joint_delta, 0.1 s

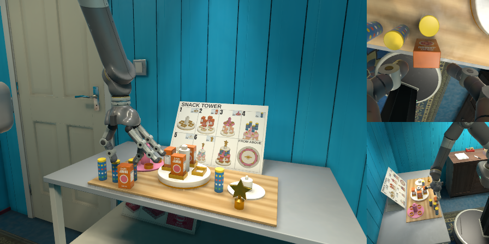R joints -22 42 -9 118 6 24 61, 508 104 121, 1 -3 -100, 44 -90 3, 57, tips 0 -42 176, 30 123 158, 0 39 178, -30 122 159. Torso joints 857. Camera 38 -522 393, 77 61 -19, 62 -78 1

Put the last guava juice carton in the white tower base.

R502505502498502495500501t500500500i500502498m500501500r500503497
